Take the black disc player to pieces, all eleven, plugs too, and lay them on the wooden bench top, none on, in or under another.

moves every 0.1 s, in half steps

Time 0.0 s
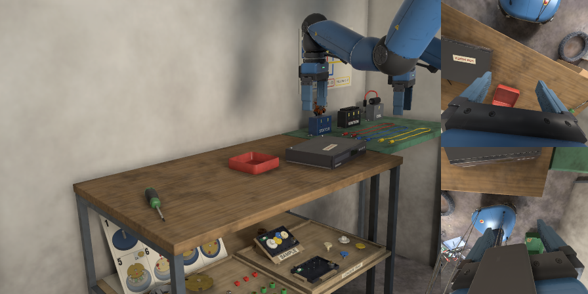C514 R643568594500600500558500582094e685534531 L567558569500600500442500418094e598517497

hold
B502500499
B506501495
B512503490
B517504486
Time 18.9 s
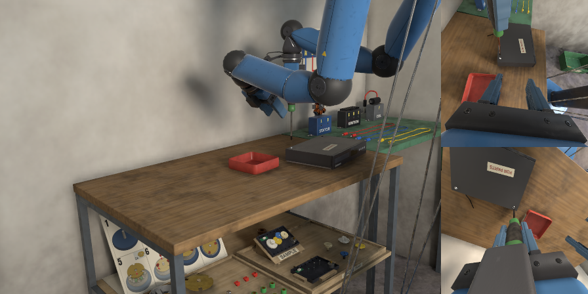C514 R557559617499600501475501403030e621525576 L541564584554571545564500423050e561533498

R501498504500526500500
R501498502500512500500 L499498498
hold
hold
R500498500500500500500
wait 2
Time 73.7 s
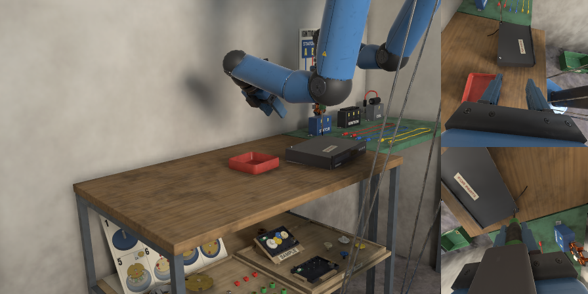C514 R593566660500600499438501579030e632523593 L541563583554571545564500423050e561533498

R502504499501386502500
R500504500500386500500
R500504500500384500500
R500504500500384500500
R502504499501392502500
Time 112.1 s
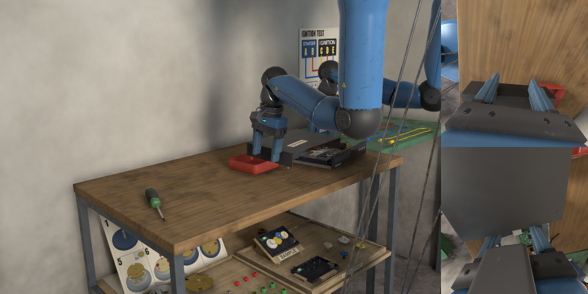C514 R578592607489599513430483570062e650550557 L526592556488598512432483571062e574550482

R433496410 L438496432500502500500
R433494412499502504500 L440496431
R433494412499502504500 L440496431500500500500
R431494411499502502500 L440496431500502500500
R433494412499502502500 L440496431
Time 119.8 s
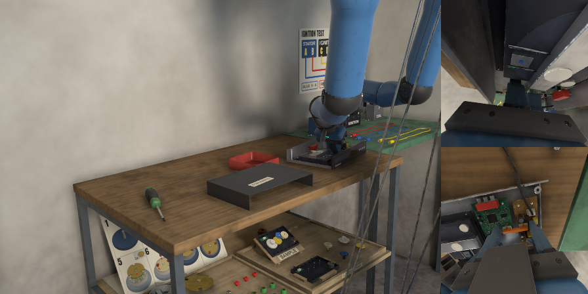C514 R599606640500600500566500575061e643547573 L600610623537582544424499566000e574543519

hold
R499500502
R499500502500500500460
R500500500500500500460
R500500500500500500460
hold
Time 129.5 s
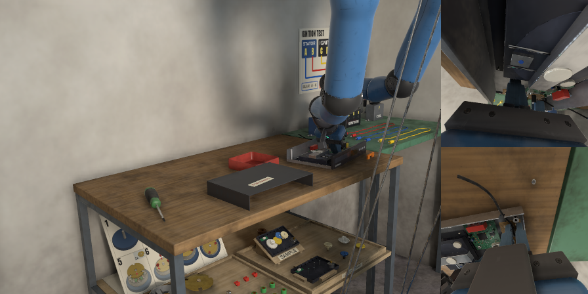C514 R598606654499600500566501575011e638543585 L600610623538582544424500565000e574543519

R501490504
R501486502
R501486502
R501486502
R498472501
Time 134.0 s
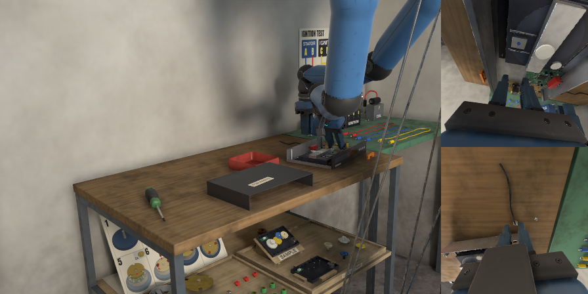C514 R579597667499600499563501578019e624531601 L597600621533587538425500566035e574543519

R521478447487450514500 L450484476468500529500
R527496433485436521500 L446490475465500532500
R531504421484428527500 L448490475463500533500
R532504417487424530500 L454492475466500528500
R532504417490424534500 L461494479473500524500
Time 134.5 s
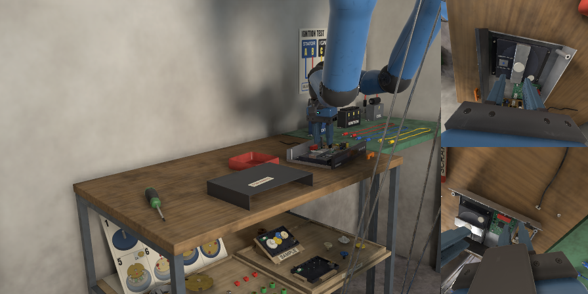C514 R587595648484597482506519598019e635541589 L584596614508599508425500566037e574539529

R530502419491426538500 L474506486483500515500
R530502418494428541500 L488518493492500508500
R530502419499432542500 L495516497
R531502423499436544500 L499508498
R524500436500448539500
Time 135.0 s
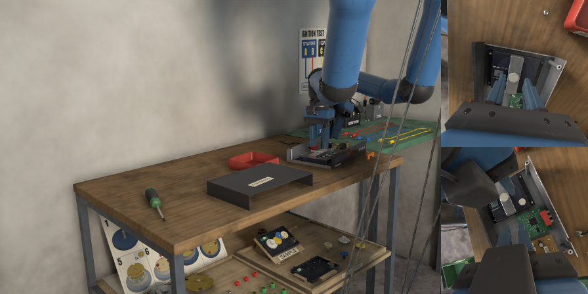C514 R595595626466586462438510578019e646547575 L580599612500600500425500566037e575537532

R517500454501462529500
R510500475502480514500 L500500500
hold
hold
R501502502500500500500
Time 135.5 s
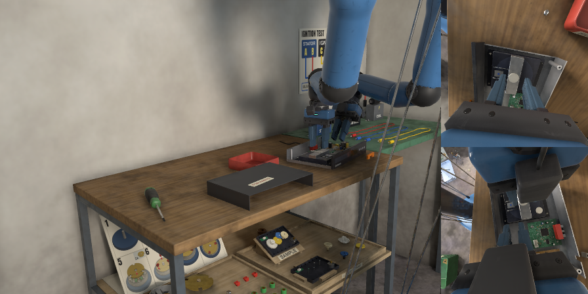C514 R598595620462582457425500566019e649548571 L580599612500600500425500566037e575537532

R500500500
hold
R500504500 L500500500
R501522498 L499508498
R501540496 L501514496500498500500
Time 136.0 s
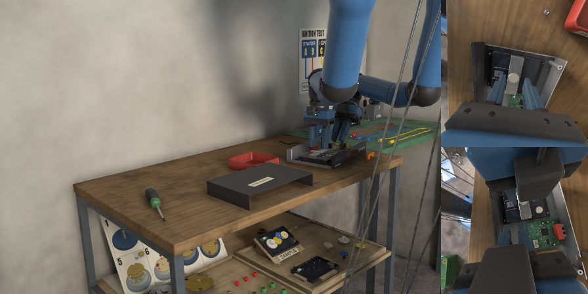C514 R598596620462582457425500566019e649548571 L580599612500600500425500566037e575537532

R501552496 L501516496
R500554500 L501514498
R500540500 L500512500
R500524500 L501510502
R500516500500500500500 L500510500
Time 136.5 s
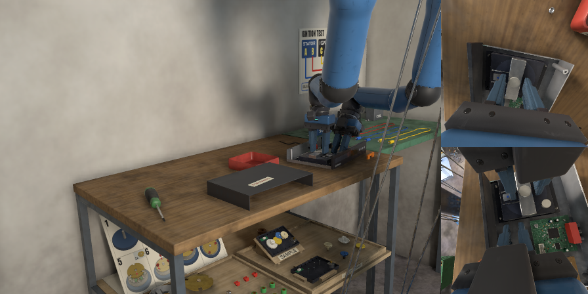C514 R598609620462582457425500566019e648548571 L580604612500600500424500565037e575537532

R502514499 L499510498
R502510499 L500506500
hold
hold
hold
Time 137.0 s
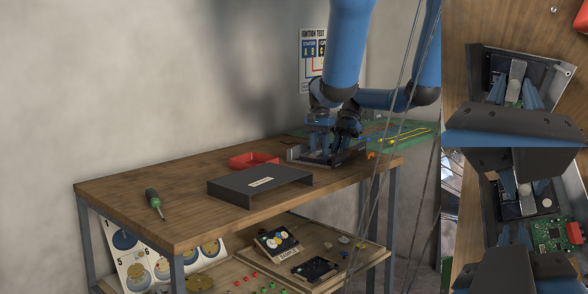C514 R598610620462582457425500566018e648548572 L580605612500600501424500565037e575537532

hold
hold
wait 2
L501502502498500501463
hold
hold
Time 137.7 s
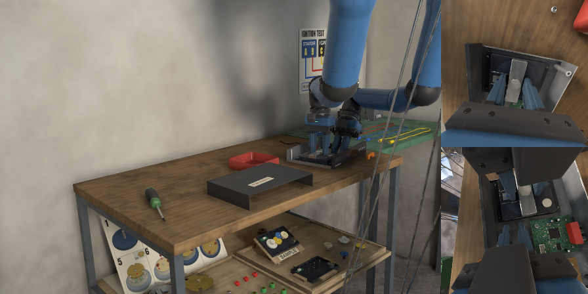C514 R598610620462581457425500566018e648548572 L580605612500600500424500565037e575536533

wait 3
L501498502
L501494502
L501490502
L501486502
L501482502
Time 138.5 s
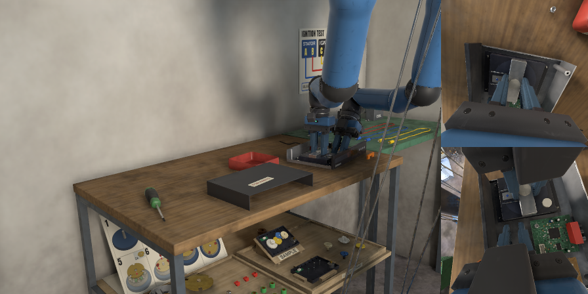C514 R598610620462581456425500566018e648548572 L580604612500600500424500565027e575537533

L501486502
L501484502
L501474502
L501466502
L501460502
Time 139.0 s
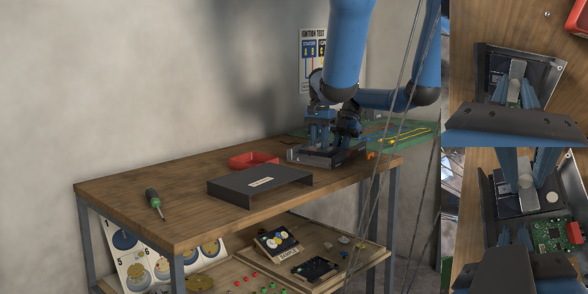C514 R598610620462581456425500566018e648548572 L580598612500600500424500565027e575537532

L500468500
L498486501
L499498502
hold
hold
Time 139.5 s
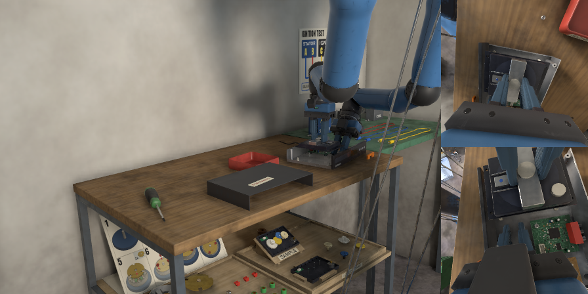C514 R598610620462581457425500566018e648548572 L580594612500600500424500565027e575537532

R503498503 L480490493
R506484507 L454482483
R506462509 L429486474
R508448508 L410494466
R511446510 L403500462
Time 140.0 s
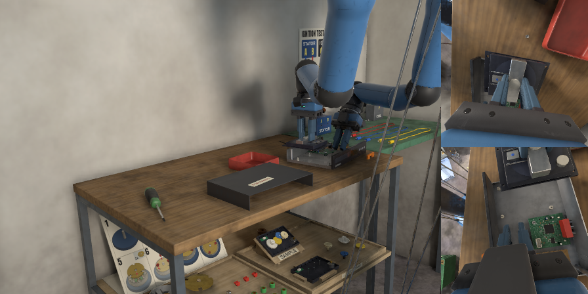C514 R599603622462582457425500566019e649548572 L566591607500600500424500566027e570540527

R509450510 L403500462500500500500
R506462509 L403498464
R505474505 L401500462
R503486503 L401500462
L403500462
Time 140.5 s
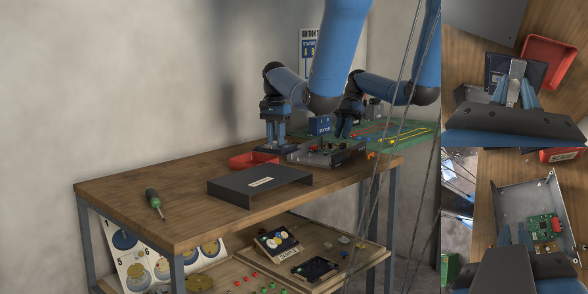C514 R601594623462582457425500566019e649548573 L538591596500600500425500566027e561542520

L401498462
L401498462
L401498462
L401500462
L406498465
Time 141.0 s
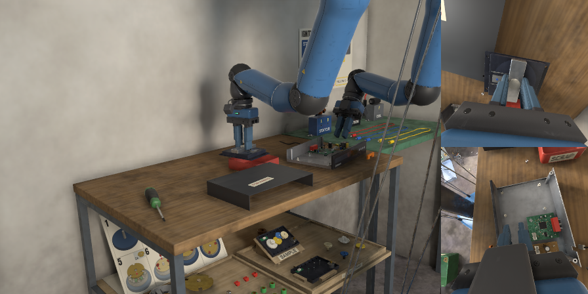C514 R601594623462582457425500566019e649548573 L511591586501600500425500566027e552542518

L413500468
L429512474
L449530479
L472550489
L491562496
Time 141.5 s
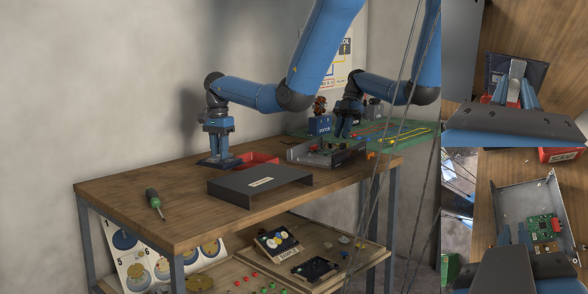C514 R601594623462582457425500566019e649548573 L494598579501600500424501566027e545539518

L500552500
L502534501
L502520501
L502512499
hold
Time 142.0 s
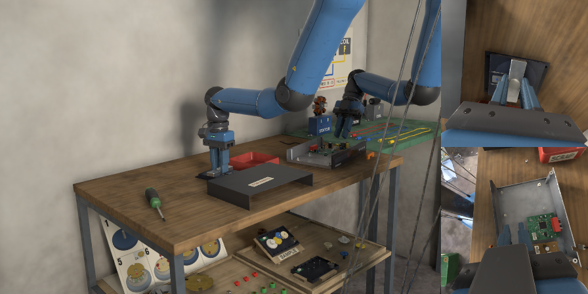C514 R601594623462582457425500566019e649548573 L494608579500600500424500566027e544539518

hold
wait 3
R501498498 L501498498
hold
hold
R500498500
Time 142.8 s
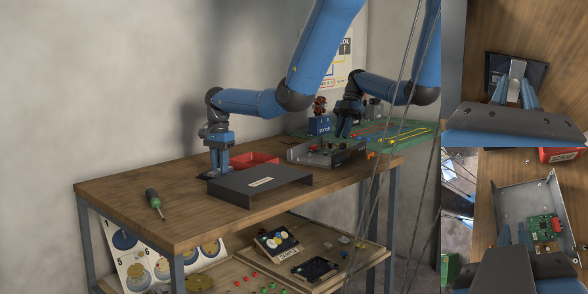C514 R601593623462582457425500566019e649548573 L494608579500600500424500566027e545539518

hold
L500500500500500500515
L500500500500500500510
L500498500
hold
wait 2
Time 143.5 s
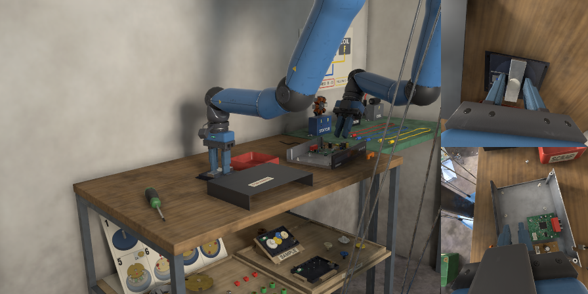C514 R601593623462582457425500566019e649548573 L494608579500600500424500566037e545539518

hold
hold
L500470500
L499440498500496500500
L493432489500480500500
L484440479500458500500
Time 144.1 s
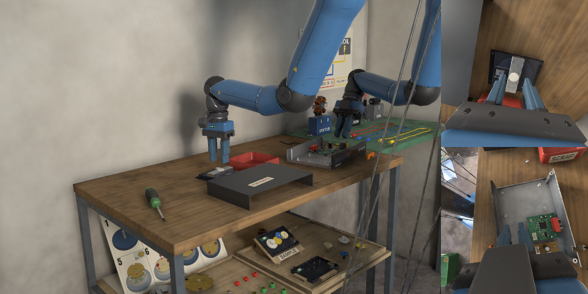C514 R601593623462582457425500566019e649548573 L493598578500600500420500560037e545540517

L473462470500430500500
L465484462500410500500
L463494456499402498500
L461494457499402498500
L461494457500402500500
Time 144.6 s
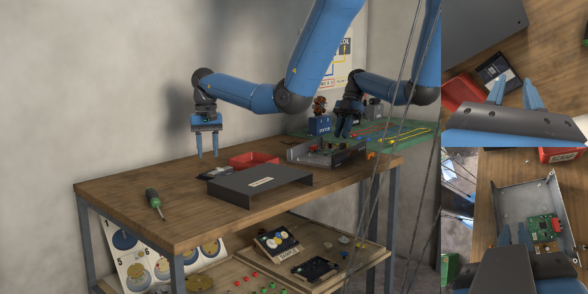C514 R601593623462582457425500566019e649548573 L484592568500600500401500484037e542540513

L464492458500400500500
L464492458500400500500
L462492458498400501500
L461494457498402501500
L463494456500402500500
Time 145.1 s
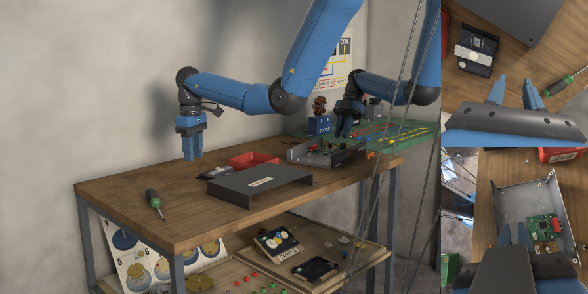C514 R601593623462582457425500566019e649548573 L474590556500600500456500410037e538540510

L463494456500400500500
L464494458500400500500
L464494458500402500500
L464494458500402500500
L461492457500400500500
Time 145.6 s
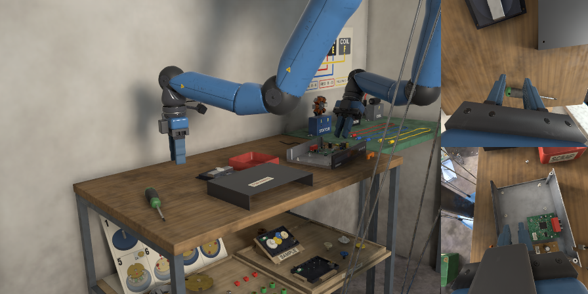C514 R601593623462582457425500566019e649548573 L464589544501600500547500412037e533539506

L461492457498400501500
L464494458498400501500
L464494458500402500500
L462492458501402502500
L464494458501406502500
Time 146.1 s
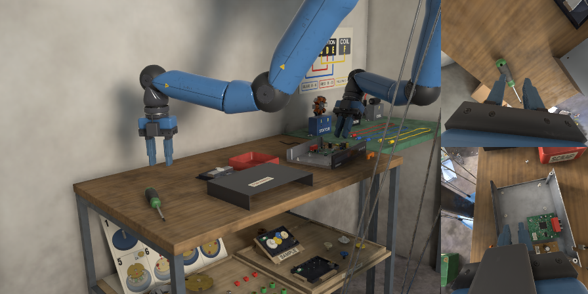C514 R601593623462582457425500566019e649548573 L453587532500600500599500487037e527536503

L470498465500420500500
L479502475500440500500
L490516486498466501500
L497528495498486501500
L499522498
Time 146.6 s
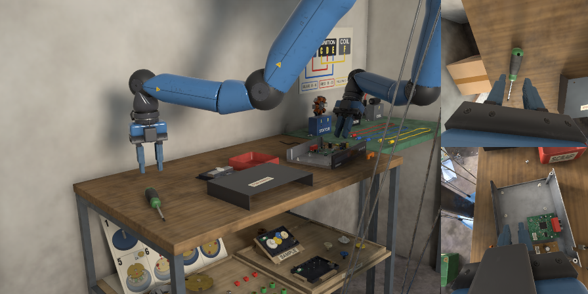C514 R601593623462582457425500566019e649548573 L448590526500600500594500535037e524535501

L500510500
hold
L500500500
hold
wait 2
L505518486500500500518
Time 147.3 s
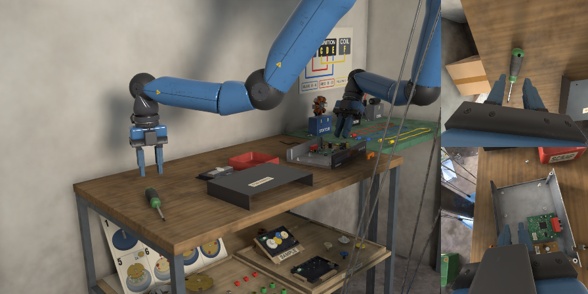C514 R601593623462582457425500566019e649548573 L448592526500600500594500534037e524535501

L510538475
L512556468
L513564470
L509560481
L502550493
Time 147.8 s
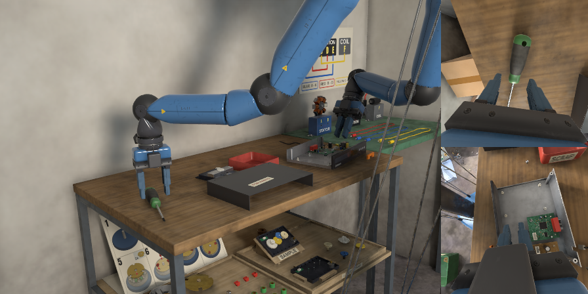C514 R601593623462582457425500566019e649548573 L451606519500600500594500534055e527537498

L500536500
L501524502
L500512500
hold
L500498500
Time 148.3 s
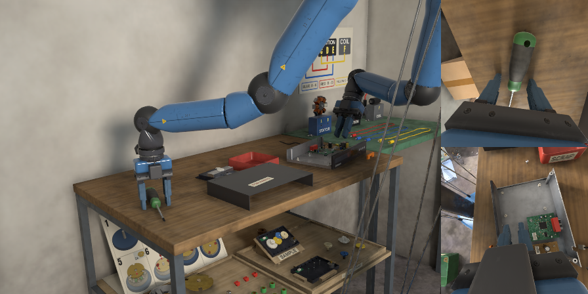C514 R601593623462582457425500566019e649548573 L451612519500600500594500534055e526536498

hold
L500500500500500500460
L500500500500500500460
L500498500500500500460
L500498500500500500460
L502500499500500500468
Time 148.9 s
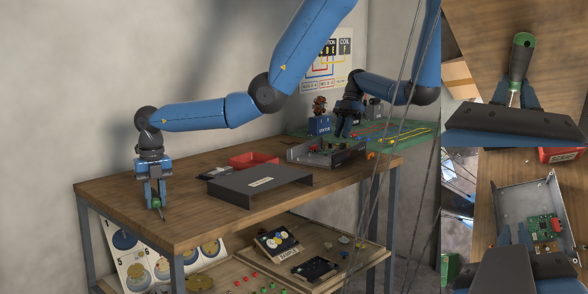C514 R601593623462582457425500566019e649548573 L451612519500600500594500534027e526536498

hold
L500496500
L500482500
L500462500
L502446499
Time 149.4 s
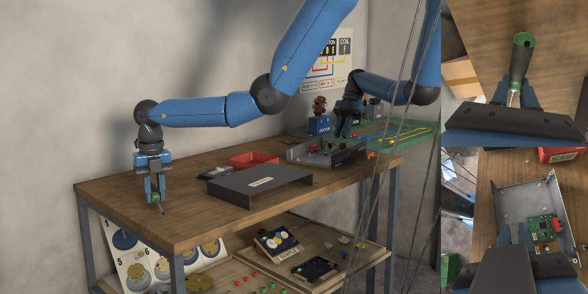C514 R601593623462582457425500566019e649548573 L451607519500600500594500534026e527537498

L502436499
L500444500
L500460500
L498480501
hold
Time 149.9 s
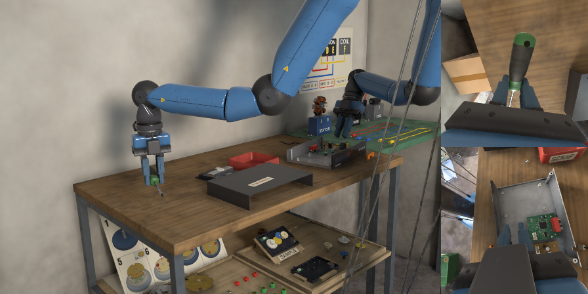C514 R601593623462582457425500566019e649548573 L451596520500600500594500534026e528537498

L500498500
hold
hold
R500490500e500490500 L500490500e500490500
R500474500e500474500 L500474500e500474500
R500460500e500462500 L500458500e500462500
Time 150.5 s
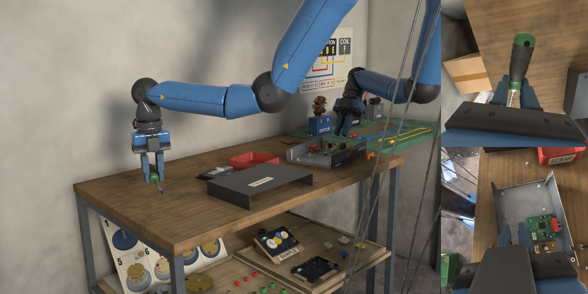C514 R601591623462582457425500566019e649545573 L451593520500600500594500534026e528535498

R502450499e500458500 L499450498e500460500
R502450499e500460500 L501450498e500460500
R499456498e500460500 L502454499e500460500
R499460498e500460500 L500460500e500460500
R500466500e500460500 L500466500e500460500
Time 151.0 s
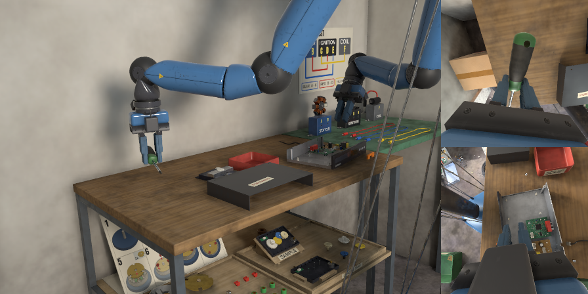C514 R601578623462582457425500566019e649534573 L451580519500600500594500534026e528524498

R500478500e500464500 L500478500e500464500
hold
R502500499
hold
hold
